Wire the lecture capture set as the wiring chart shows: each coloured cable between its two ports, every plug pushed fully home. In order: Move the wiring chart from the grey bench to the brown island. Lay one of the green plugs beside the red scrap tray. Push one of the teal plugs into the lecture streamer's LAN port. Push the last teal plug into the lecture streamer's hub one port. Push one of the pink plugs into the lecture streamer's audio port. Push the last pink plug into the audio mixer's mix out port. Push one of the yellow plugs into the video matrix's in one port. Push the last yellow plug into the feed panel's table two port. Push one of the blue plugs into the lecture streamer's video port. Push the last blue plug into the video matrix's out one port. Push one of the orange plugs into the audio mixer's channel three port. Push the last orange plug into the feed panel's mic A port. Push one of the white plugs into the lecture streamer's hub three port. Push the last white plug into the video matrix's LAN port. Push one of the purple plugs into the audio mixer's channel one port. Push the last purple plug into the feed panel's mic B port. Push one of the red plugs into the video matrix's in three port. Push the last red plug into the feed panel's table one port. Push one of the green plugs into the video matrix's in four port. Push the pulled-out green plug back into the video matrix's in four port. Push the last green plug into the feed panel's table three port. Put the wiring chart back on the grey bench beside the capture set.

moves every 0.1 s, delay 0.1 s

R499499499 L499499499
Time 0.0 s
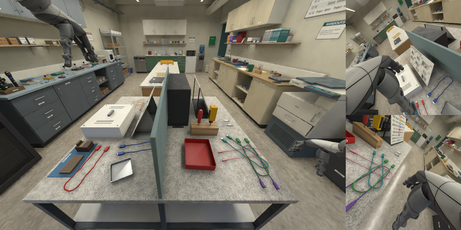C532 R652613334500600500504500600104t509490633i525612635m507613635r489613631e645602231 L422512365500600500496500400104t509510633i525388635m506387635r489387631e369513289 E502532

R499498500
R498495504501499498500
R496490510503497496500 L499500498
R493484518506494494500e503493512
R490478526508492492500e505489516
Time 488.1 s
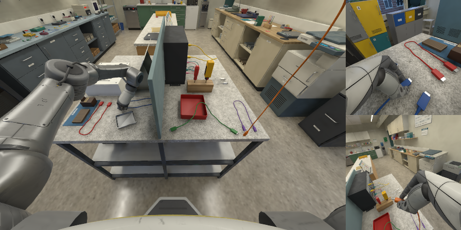C548 R585497340453574548572500570002t516535635i518557636m507548567r489547560e644503245 L419633391464591523529488595006t516465634i517432635m507453571r489455562e416550335 E500548

Lt501485495r500499498
Lt501485495r500499499
Lt500485495
L498502499t500485495
L494499499t500485495
L490495499500501500500t500485495
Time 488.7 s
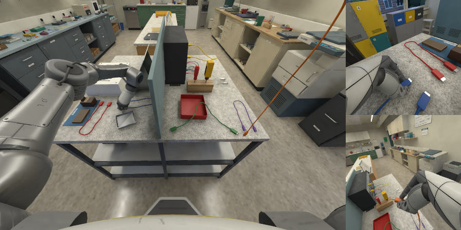C548 R585497340453574548572500570002t516535635i518557636m507548567r489547560e644503245 L419633391464591523529488595007t516465634i517432635m507452568r489453560e416550335 E500548

L488494499499506500500t501484495i503516495
L489496498498513501500t500491498i502508498
L491497497498518501500t500495499i501504499
L492497498498520501500t500496499i500502499
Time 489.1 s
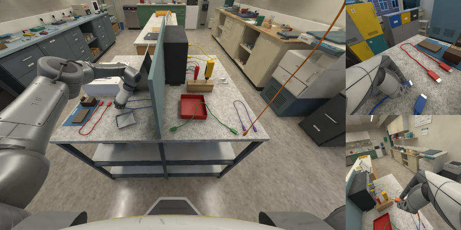C549 R585497340453574548572500570002t516535635i518557636m507548567r489547560e644503245 L416632390466591524538489592000t517461633i518437634m507452568r489453560e413547333 E500548

L493498498497521502500t500495498i500505498
L493499498497521502500t500493498i500506498
L494498499497521502500t501491497i501508498
L493498498498521502500t501489496i502509497
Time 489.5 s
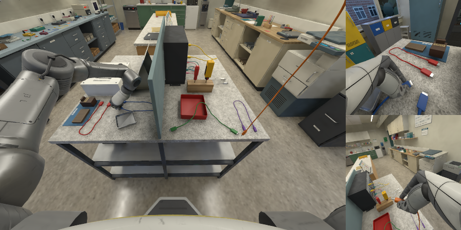C549 R585497340453574548572500570002t516535635i518557636m507548567r489547560e644503245 L413631390472591530563494577000t517461633i517437634m507452568r489453560e409542332 E500548

L492499498498521503500t500491497i501507498
L492500498498520503500t500493497i500505498
L491501498499514502500t500494498i500503499
L490501498499508501500t500497499i500501500
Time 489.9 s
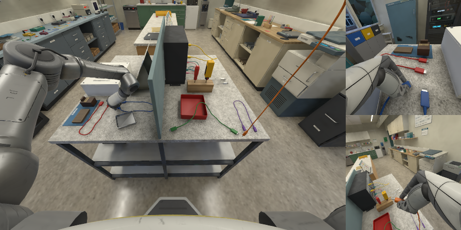C548 R585497340453574548572500570002t516535635i518557636m507548567r489547560e644503245 L410631390479591535585499552000t517461633i517437634m507452568r489453560e404536329 E500548

L490503499t500496499i500502500
L492505500500501500500t500497499
L494505499t500499500i500502499
Lt500501500i500501499
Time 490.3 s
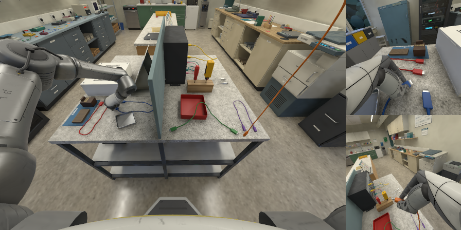C548 R585497340453574548572500570002t516535635i518557636m507548567r489547560e644503245 L407632391480591536588500548000t517460632i517435635m507452568r489453560e402536329 E500548

Lt500502500
Li500500499
Lt499502501i500499500
Lt499505501i500497500
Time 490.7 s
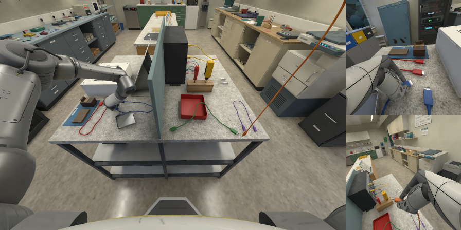C548 R585497340453574548572500570002t516535635i518557636m507548567r489547560e644503245 L407632391481591536588500548001t517461632i517435634m507452568r489453560e402536329 E500548

Lt498512502i500492501m500500502r500501503
Lt497518502i500489501m500503505r500501506
Lt496521502i499491501m499501507r500501506
Lt497518501m499500507r500501506
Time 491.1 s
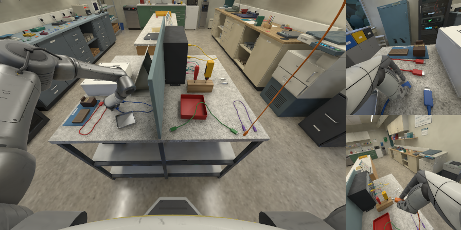C548 R585497340453574548572500570002t516535635i518557636m507548567r489547560e644503245 L407632391481591536588500548017t515472634i517425635m507454572r489455564e402537329 E500548

Lt499505500m499499507r500501505
Lt500499500i500499500m500500505r500502504
hold
Lt501496500
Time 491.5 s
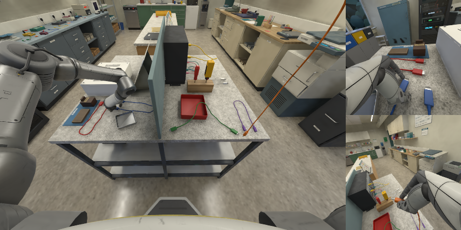C548 R585497340453574548572500570002t516535635i518557636m507548567r489547560e644503245 L407633391480591536588500548028t513482634i516422635m507453579r489456570e402537329 E500548

Lt501497500
hold
hold
L500498499
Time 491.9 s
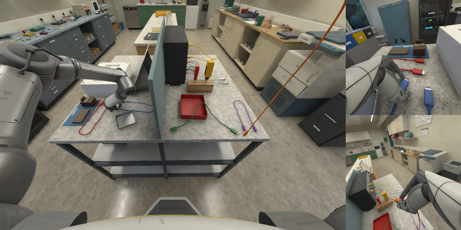C549 R585497340453574548572500570002t516535635i518557636m507548567r489547560e644503245 L407633390480591536588500548024t514478634i516422635m507453580r489457571e402537328 E500548

L501492498
L502487497501499500500
L506485494503493502500
L511486492505486503500
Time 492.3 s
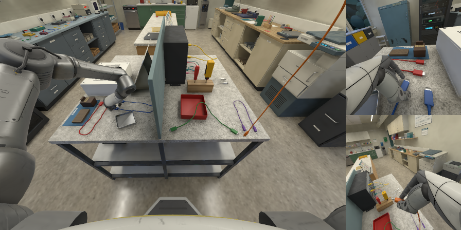C549 R585497340453574548572500570002t516535635i518557636m507548567r489547560e644503245 L407630390480591536587500549024t514477634i516422635m507453580r489457571e402535328 E500548

L516489491507477506500
L517492491508472508500
L517495491507476507500
L515496491505483505500e522508509
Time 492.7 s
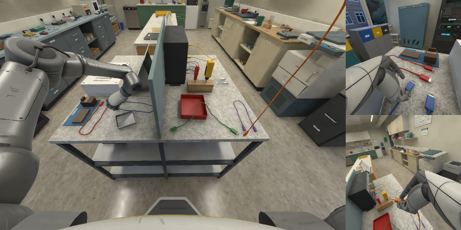C548 R585497340453574548572500570002t516535635i518557636m507548567r489547560e644503245 L412625387463585536570500572024t514477634i516422635m507453580r489457571e409536331 E500548

L512497490502491503500
L510497491
L506498493
L502499497500500500500
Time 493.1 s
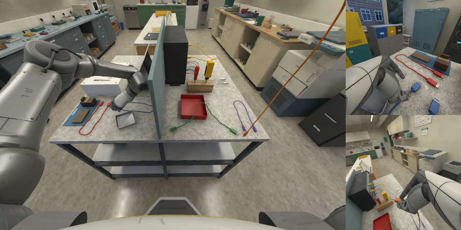C549 R585497340453574548572500570002t516535635i518557636m507548567r489547560e644503245 L417624383453582533557500582024t514477634i516422635m507453580r489457571e414538333 E500548

hold
hold
hold
hold
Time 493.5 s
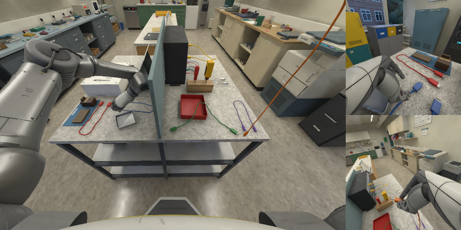C549 R585497340453574548572500570002t516535635i518557636m507548567r489547560e644503245 L418624383453582533557500582024t514477634i516422635m507453580r489457571e415538333 E500548

hold
L500499499
hold
hold
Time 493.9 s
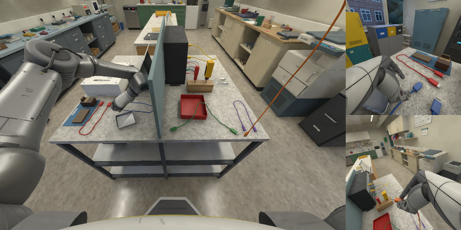C548 R585497340453574548572500570002t516535635i518557636m507548567r489547560e644503245 L418624383453582533557500582024t514477634i516422635m507453580r489457571e415538333 E500548

hold
hold
hold
hold
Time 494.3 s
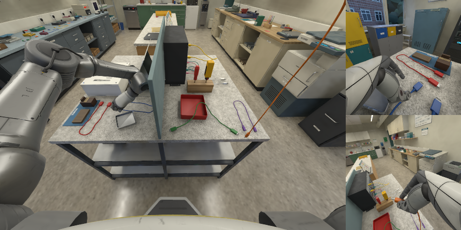C549 R585497340453574548572500570002t516535635i518557636m507548567r489547560e644503245 L418624383453582533557500582024t514477634i516422635m507453580r489457571e415538333 E500548

hold
hold
hold
hold
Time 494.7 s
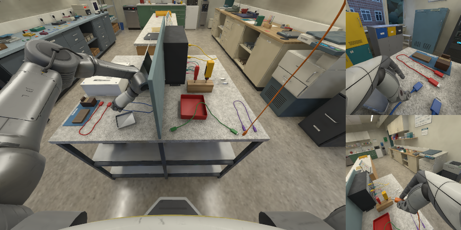C549 R585497340453574548572500570002t516535635i518557636m507548567r489547560e644503245 L418624383453582533557500582024t514477634i516422635m507453580r489457571e415538333 E500548

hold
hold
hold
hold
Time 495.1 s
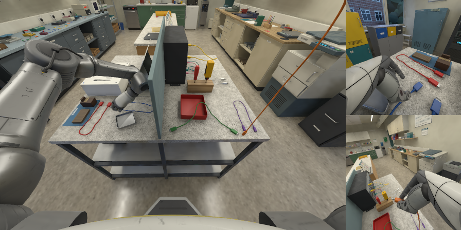C549 R585497340453574548572500570002t516535635i518557636m507548567r489547560e644503245 L418624383453582533557500582024t514477634i516422635m507453580r489457571e415538333 E500548

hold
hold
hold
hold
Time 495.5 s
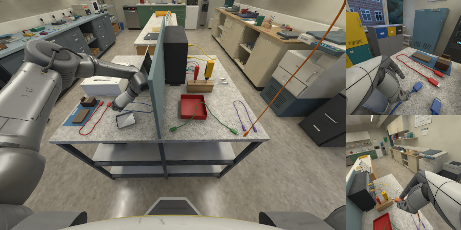C549 R585497340453574548572500570002t516535635i518557636m507548567r489547560e644503245 L418624383453582533557500582024t514477634i516422635m507453580r489457571e415538333 E500548

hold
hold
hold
L490503506503489499500t500499500i500502500
